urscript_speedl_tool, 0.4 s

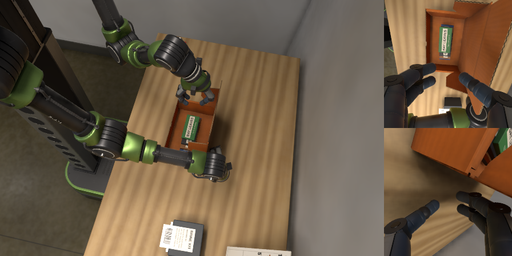R 136 1153 419, 8 70 71, -35 -64 68, 26, tips 0 -22 145, 12 21 146, -12 21 147. L 31 880 511, 0 100 0, 97 -1 -22, 35, tips 0 26 144, 12 -26 146, -12 -26 146. Base. Camera 1200, 2 91 42, 100 -2 0

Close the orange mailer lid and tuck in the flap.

speedl(in_tool([0.000, -0.001, 0.000, 0.00, 0.00, 0.00]), a=5) # right
rq_move(202) # right
set_thumb([0.000, 0.000, 0.000]) # right
set_index([0.000, 0.000, 0.000]) # right
set_middle([0.000, 0.000, 0.000]) # right
speedl(in_tool([0.016, 0.151, -0.010, 0.00, 0.00, 0.00]), a=5) # left
rq_move(232) # left
set_thumb([0.000, -0.050, -0.014]) # left
set_index([0.000, 0.036, -0.010]) # left
set_middle([0.000, 0.036, -0.010]) # left
set_base([0.000, 0.000, 0.000])
